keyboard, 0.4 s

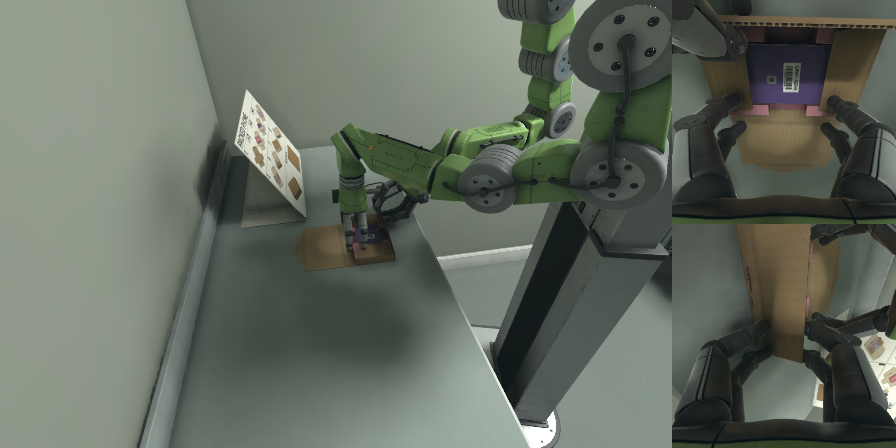R 93 590 779, -70 71 -6, -71 -70 -6, 20, tips 18 -21 146, 18 15 144, -18 15 145, -18 -23 146. L 13 605 719, 0 100 0, 10 0 -100, 95, tips 19 55 146, 18 -55 146, -18 -55 146, -18 55 147. Base. Camera 643, -3 63 78, 100 5 0

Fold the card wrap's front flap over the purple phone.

R> a16 s1 z6 thumb 0 -1 1 index 0 4 1 middle 0 4 1 ring 0 -4 1 L> x18 thumb -1 -1 1
